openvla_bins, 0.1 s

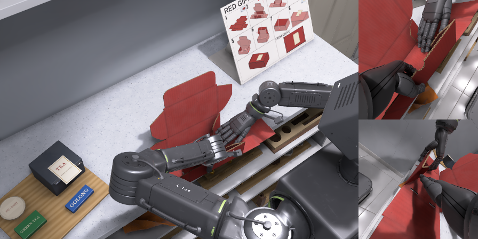R 203 71 1429, -2 62 78, -88 36 -31, 26, tips 46 87 63, 22 122 79, 4 129 86, -15 122 80, -33 103 71. L 87 159 1329, 7 77 63, 29 59 -76, 31, tips 17 -35 102, 17 -79 106, 3 -80 105, -10 -81 102, -23 -80 90. Base. Camera 2021, 1 -61 -79

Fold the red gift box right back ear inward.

128 128 128 128 128 128 80 128 128 128 128 128 128 128 128 128 128 128 128 128 128 128 128 128 128 128 128 128 91 128 128 128 128 128 128 128 128 128 128 128 128 128 128 128 128 128 128
